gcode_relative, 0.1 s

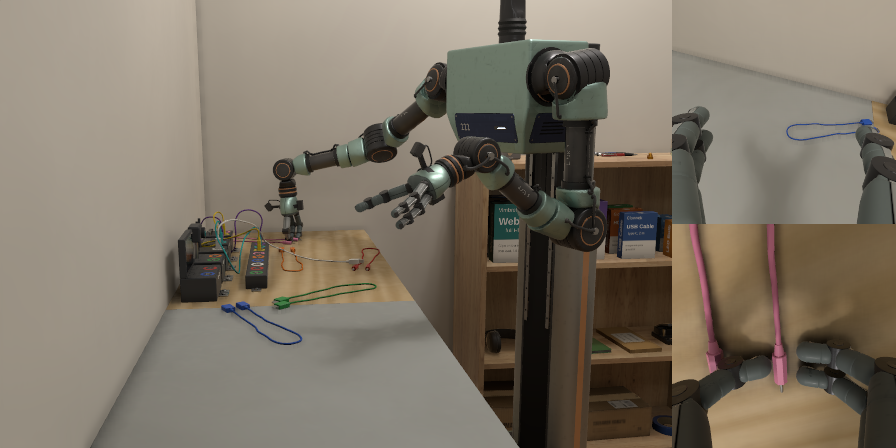R 359 -684 799, -6 4 -100, -62 -78 0, 19, tips 0 -19 129, 12 18 130, -12 17 130. L 532 235 1035, 91 0 -41, 0 -100 0, 126, tips 0 75 145, 12 -74 147, -12 -74 147. Base. Camera 1121 1327 1228, -41 -90 -17, -91 42 -1

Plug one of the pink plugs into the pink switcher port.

T1 G91 G1 X0.0 Y0.0 Z0.0 A0.0 B0.0 C0.0 S10.6
T1 M100 (thumb) 0.0 0.9 0.1
T1 M100 (index) 0.0 -1.0 0.1
T1 M100 (middle) 0.0 -1.0 0.0
